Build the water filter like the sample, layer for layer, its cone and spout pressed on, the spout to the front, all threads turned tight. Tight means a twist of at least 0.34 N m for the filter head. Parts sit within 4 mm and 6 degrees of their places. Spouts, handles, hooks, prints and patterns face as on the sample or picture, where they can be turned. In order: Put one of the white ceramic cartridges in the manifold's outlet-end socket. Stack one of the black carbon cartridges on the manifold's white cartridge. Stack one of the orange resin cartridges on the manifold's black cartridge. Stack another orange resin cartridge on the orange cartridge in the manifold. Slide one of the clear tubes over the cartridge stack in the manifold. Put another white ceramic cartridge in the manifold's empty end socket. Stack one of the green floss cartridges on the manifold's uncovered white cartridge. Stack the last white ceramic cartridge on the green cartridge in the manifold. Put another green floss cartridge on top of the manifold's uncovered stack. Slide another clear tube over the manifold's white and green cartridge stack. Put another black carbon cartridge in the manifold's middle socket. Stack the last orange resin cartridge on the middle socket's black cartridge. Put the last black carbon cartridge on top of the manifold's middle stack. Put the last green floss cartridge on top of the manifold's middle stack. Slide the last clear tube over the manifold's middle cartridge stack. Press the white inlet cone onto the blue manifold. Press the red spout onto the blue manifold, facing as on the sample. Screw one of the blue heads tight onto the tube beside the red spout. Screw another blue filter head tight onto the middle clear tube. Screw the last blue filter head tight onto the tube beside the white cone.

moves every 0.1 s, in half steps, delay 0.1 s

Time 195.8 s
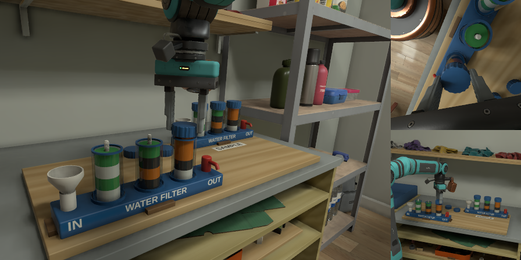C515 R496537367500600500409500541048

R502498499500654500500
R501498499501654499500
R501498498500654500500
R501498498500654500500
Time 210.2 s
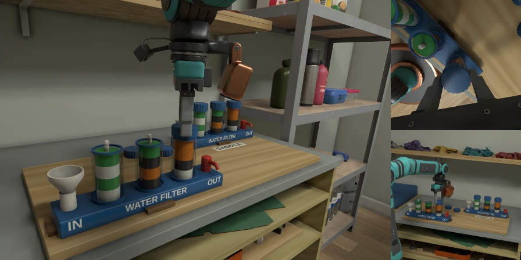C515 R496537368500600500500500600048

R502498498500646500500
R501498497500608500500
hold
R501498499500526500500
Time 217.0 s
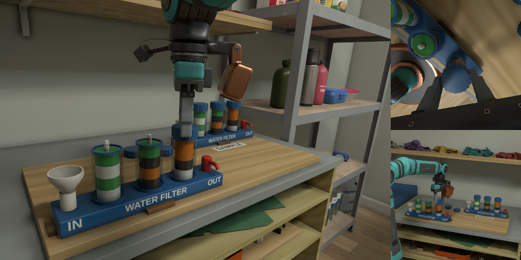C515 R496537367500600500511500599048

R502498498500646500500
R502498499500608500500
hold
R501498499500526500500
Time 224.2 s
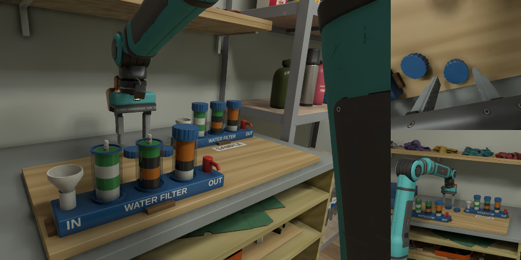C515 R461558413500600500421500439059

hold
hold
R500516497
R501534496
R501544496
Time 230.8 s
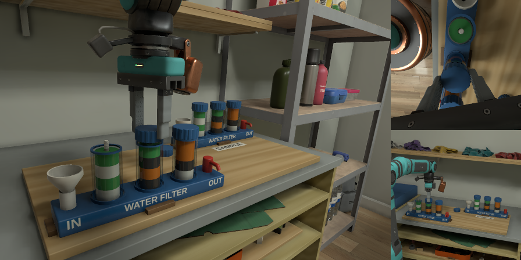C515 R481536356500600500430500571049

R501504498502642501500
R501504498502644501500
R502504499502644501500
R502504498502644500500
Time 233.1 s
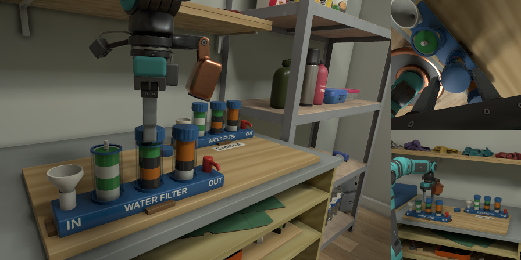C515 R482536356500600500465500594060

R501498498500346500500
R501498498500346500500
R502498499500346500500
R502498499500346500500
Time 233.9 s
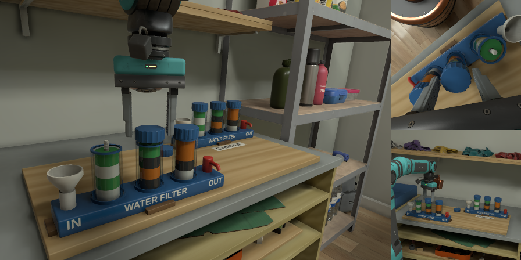C515 R481536356501600500410501456060

R501498498500346500500
R501498499500346500500
R502498499498346501500
R502498499498346501500
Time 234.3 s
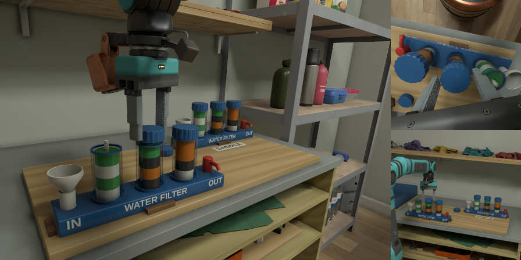C515 R481536356500600501472501404060

R502498498498346500500
R502498498500346500500
R500498498500346500500
R501498498500346500500
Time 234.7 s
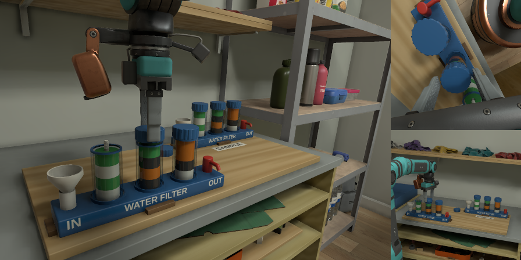C515 R481536356500600500552500415060

R501498498501346498500
R502498499499346498500
R502498499499346498500
R501498498499354498500
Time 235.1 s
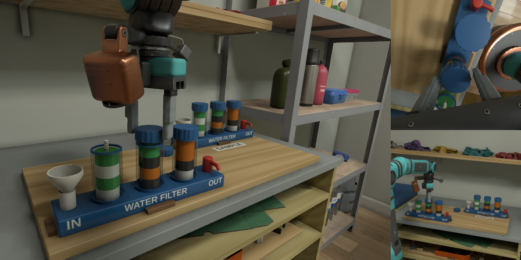C515 R481536356500600500598500481060

R502498498500392500500
R500498498500436500500
hold
hold
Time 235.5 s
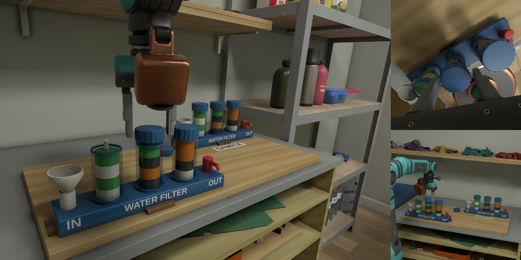C515 R481536356500600500594500535060

hold
hold
R503498499500546500483
R503498499500594500500
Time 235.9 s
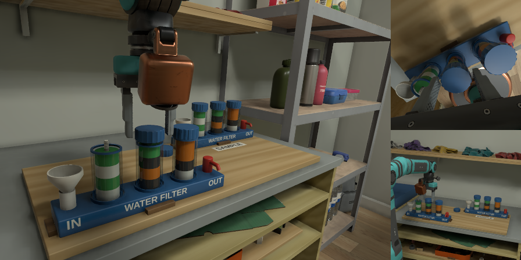C515 R481536356500600500592500538056

R501498498502632501500
R500498498502648500500
R502498498502652500492
R502498498500654500500
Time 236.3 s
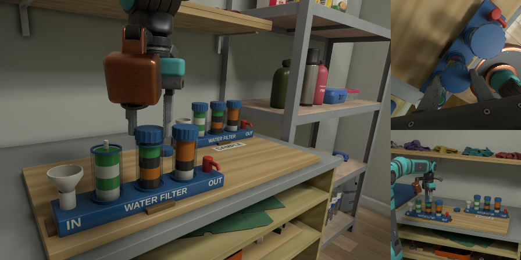C515 R481536356500600500599500483049

R502498499501654502500
R502498499501654502500
R501498499501654501500
R501498498502654501500
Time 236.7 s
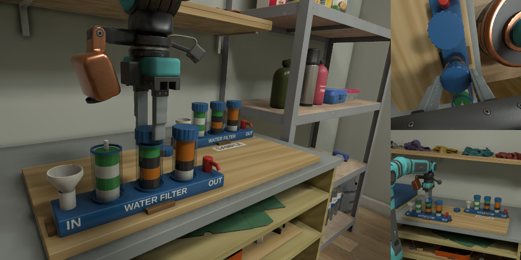C515 R481536356500600500554500416049

R501498498502656501500
R500498500502656500500
R502498500502656500500
R502498499502654499500
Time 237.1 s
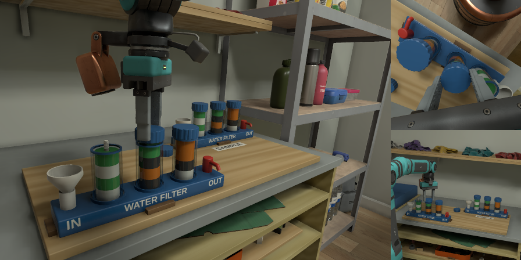C515 R481536356500600500474500403049

R502498499502654499500
R502498499502654499500
R503498500503654500500
R503498499503654499500
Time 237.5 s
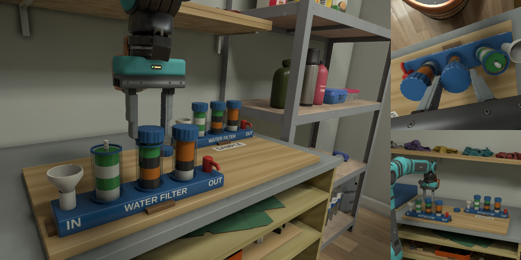C515 R481536356500600500411500455049

R502498499502654501500
R502498500500654500500
R502498500500654500500
R502498499500654500500
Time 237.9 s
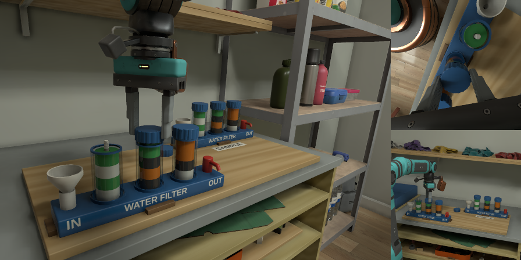C515 R481536356500600500411500545049

R502498499502654499500
R501498499500656500500
R503498499500656500500
R503498499500654500500
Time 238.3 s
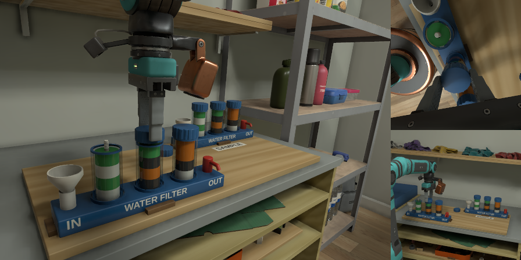C515 R481537356500600500473500596049

R502498498500654500500
R502498498500646500500
R501498498500608500500
R502498499500564500500
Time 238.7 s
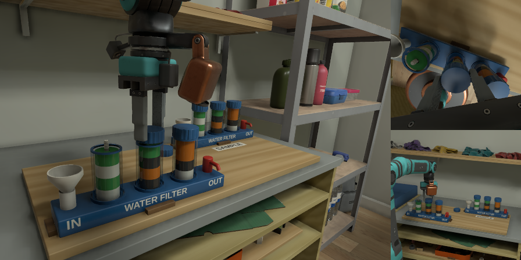C515 R481537356500600500552500586049

hold
hold
hold
hold
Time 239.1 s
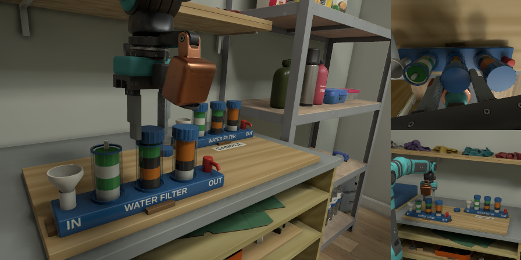C515 R481537356500600500567500575049

R501498499500454500511
R501498499500406500500
R502498499500368500500
R502498499500352500500
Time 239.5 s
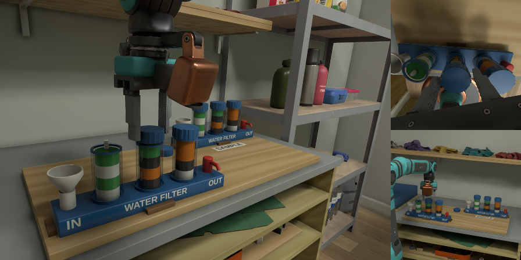C515 R481537356500600500544500590060

R502498499500348500500
R502498498500346500500
R502498498502346500500
R500498498502346500500
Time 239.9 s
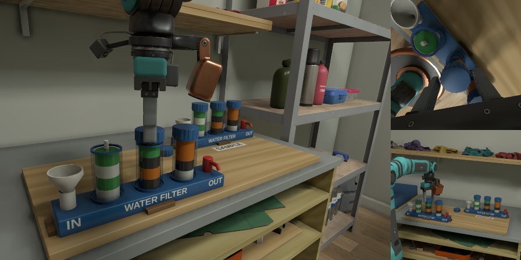C515 R482537356500600500475500597060

R501498498501346498500
R501498498501346498500
R502498499500346500500
R502496499500346500500
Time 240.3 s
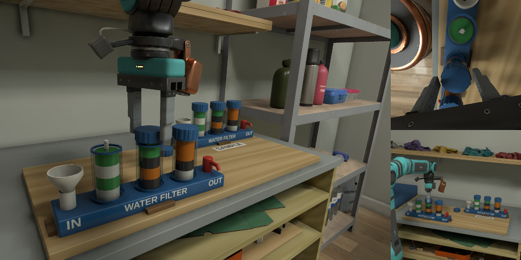C515 R481537356501600500407500537060

R499496498500346500500
R500498498500346500500
R500498498500344500500
R501498498500344500500
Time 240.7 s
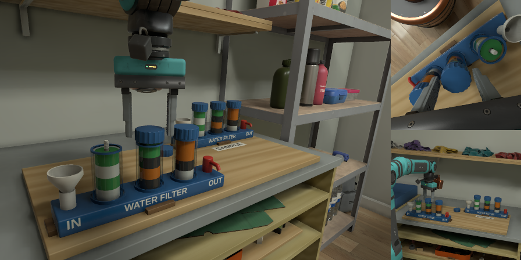C515 R481536356501600500410501456060

R501498498500346500500
R501498499500346500500
R502498499500346500500
R502498499500346500500
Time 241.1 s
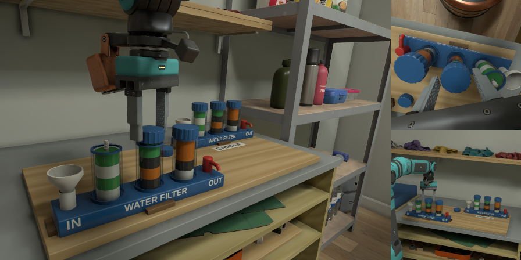C515 R481536356500600501462501407060

R502498498498346500500
R502498498498346498500
R500498498499346498500
R501498498500346500500
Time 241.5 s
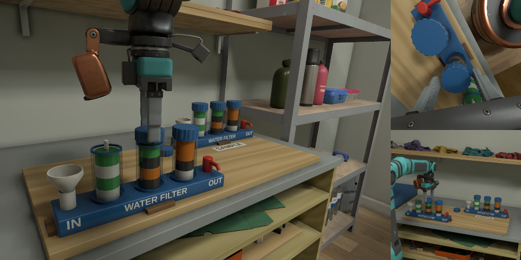C515 R481536356500600500553500415060

R501498498500346500500
R502498499500346500500
R502498499499346498500
R501498498499352498500
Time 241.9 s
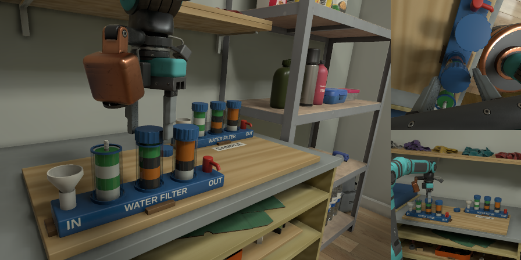C515 R481536356500600501598500482060

R502498498500392500500
R500498498500436500500
hold
hold
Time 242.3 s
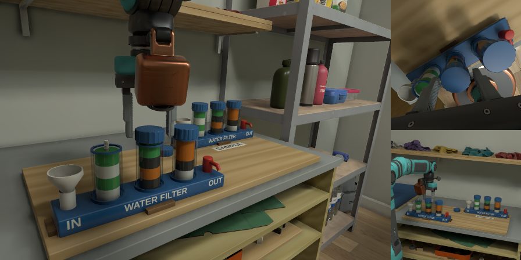C515 R481536356500600500593500537060

hold
hold
R501498498500546500482
R501498498500594500500
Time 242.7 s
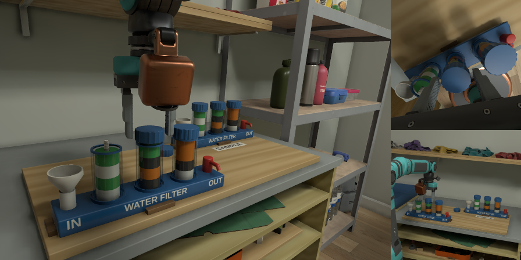C515 R481536356500600500592500539060

R501498498500632500500
R500498498500648500500
R502498500500652500500
R502498500500654502492
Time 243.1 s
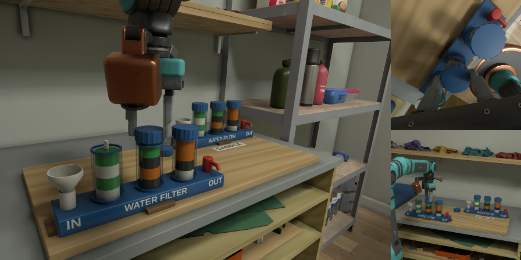C515 R481537356500600500599500484049

R502498499501654502500
R502498499501654502500
R501498499501656501500
R501498498502656501500
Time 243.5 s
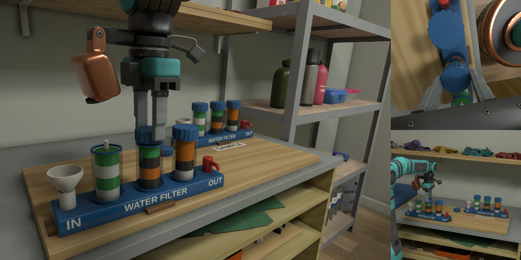C515 R481537356500600500546500411049

R503498499502656501500
R502498500502654500500
R502498500502654500500
R502498499502654499500
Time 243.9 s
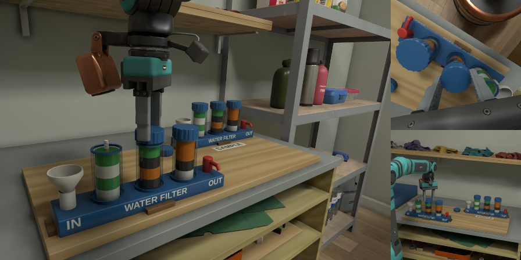C515 R481537356500600500464500407049

R502498499502654499500
R502498499502654499500
R503498500501654498500
R503498499501654498500
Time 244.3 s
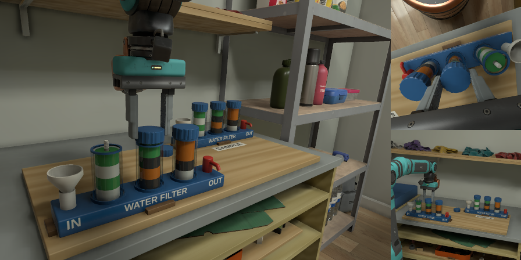C515 R481537356500600500407500464049

R502498499502654501500
R502498498502656500500
R502498498500656500500
R502498499500656500500
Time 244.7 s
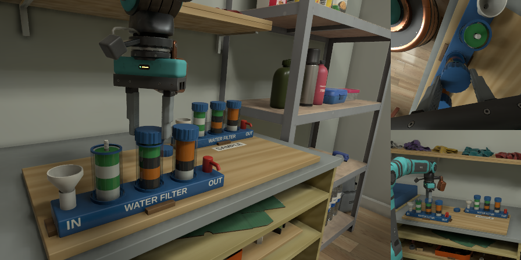C515 R481537356500600500411500545049

R502498499500654500500
R501498499500654500500
R501498498500654500500
R501498498500654500500
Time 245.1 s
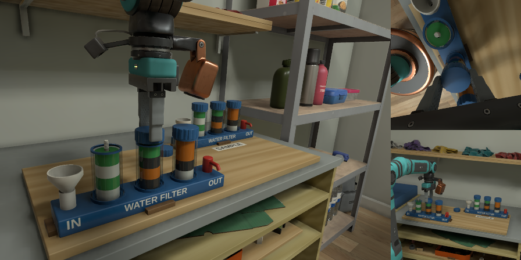C515 R481537356500600500473500596049

R502498498500654500500
R502498498500646500500
R501498498500608500500
R502498499500564500500
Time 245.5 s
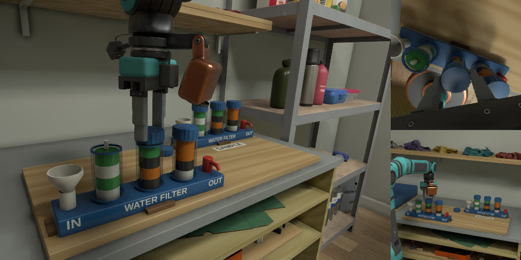C515 R481537356500600500551500586049

R502498499
hold
hold
hold
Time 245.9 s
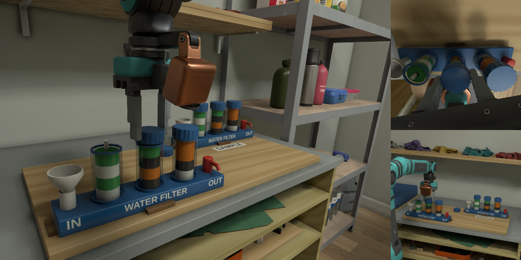C515 R481537356500600500566500575049

R501498499500454500511
R501498499500408500500
R502498499500368500500
R502498499500352500500
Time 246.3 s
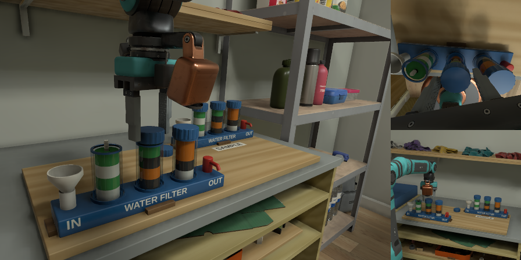C515 R482537356500600500545500590060

R502498499500348500500
R502498500500346500500
R500498498500346500500
R500498498500346500500
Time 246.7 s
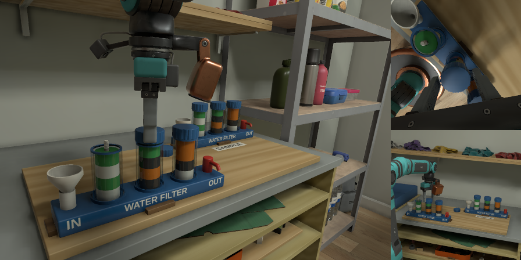C515 R482537356500600500465500594060

R501498498500346500500
R501498498503346500500
R502498499501346502500
R501498497500346500500
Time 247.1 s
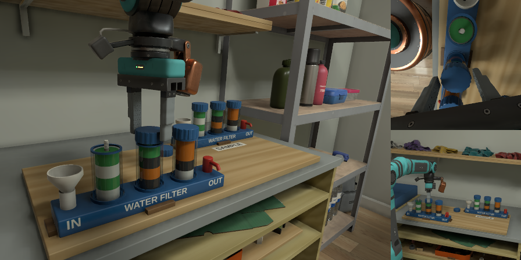C515 R481537356500600500407500537060

R499498498500346500500
R500498500500344500500
R500498500500344500500
R501498498500346500500
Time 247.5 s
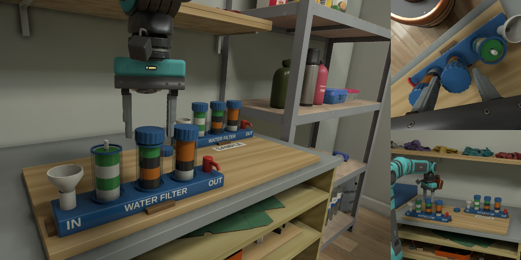C515 R481537356500600500410500456060

R501498498500346500500
R501498499500346500500
R502498499500346500500
R501498497500346500500
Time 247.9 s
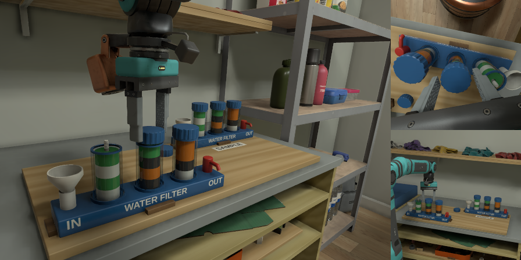C515 R481537356500600501472501404060

R502498498500346500500
R502498498498346500500
R502498499498346500500
R501498498498346499500
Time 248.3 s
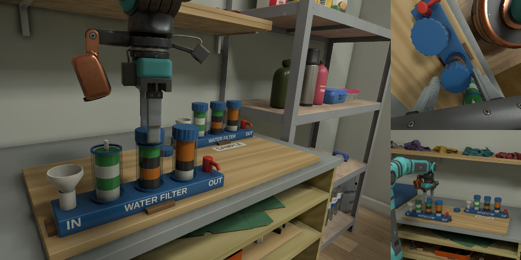C515 R481537356500600501553500415060

R501498498500346500500
R500498497500346500500
R502498499500346500500
R501498498499352498500
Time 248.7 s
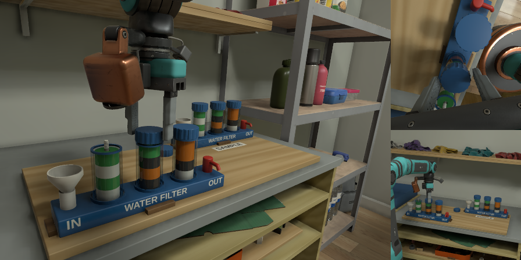C515 R481537356500600500598500482060

R502498498500392498500
R500498498500436500500
hold
hold
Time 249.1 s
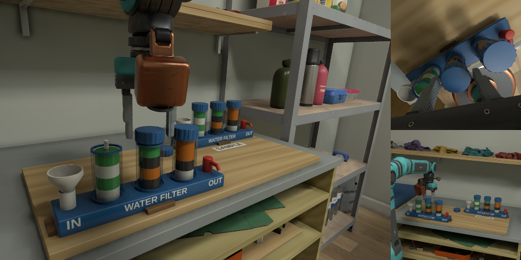C515 R481537356500600500593500537060

hold
hold
R501498498500546500482
R501498498500594500500
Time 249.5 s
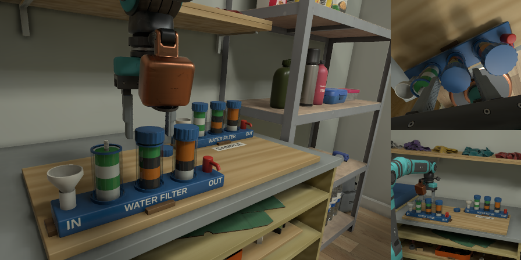C515 R481537356500600500592500539060

R501498498500632500500
R500498498500648500500
R502498500500652500500
R502498500500654500492
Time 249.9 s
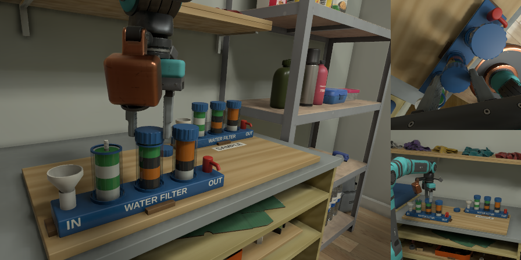C515 R481537356500600500599500484049

R502498499500654500500
R502498499500654500500
R501498499500656500500
R501498498500656500500
